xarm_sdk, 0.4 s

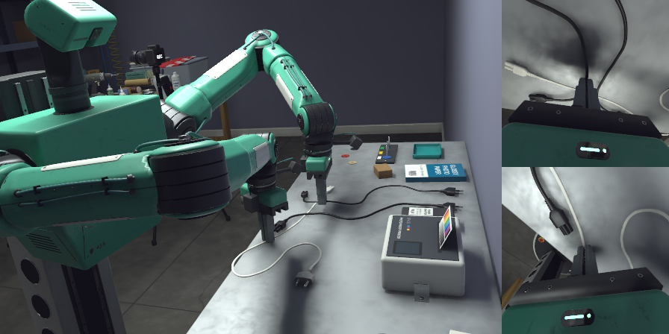R 360 199 14, 0 0 -100, 93 -37 0, 2. L 419 387 32, 0 -1 -100, 23 -97 1, 1. Camera 852 -614 498, -51 80 -31, 86 50 -12
right.set_servo_cartesian([360.4, 198.8, 13.7, -179.8, 0.1, 68.1])
right.set_gripper_position(15)
left.set_servo_cartesian([418.8, 387.3, 32.1, 179.7, 0.3, 13.0])
left.set_gripper_position(11)

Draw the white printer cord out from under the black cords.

right.set_servo_cartesian([398.2, 132.7, 22.5, -179.7, 0.0, 74.1])
right.set_gripper_position(1)
left.set_servo_cartesian([417.9, 385.3, 41.5, 179.8, 0.3, 13.0])
left.set_gripper_position(1)
